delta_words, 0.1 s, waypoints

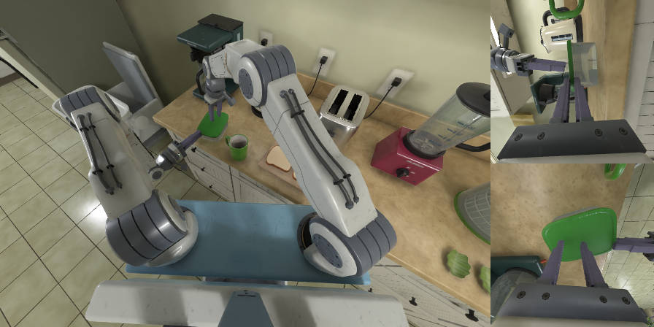R -136 531 571, -16 98 14, -66 0 -75, 33. L -211 567 495, 64 -3 76, 1 100 4, 8. Camera 621, 0 86 51, 100 0 0

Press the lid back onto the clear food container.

R right 0 tipaway 0 L away 2 tipnear 2 tipleft 1 close 8
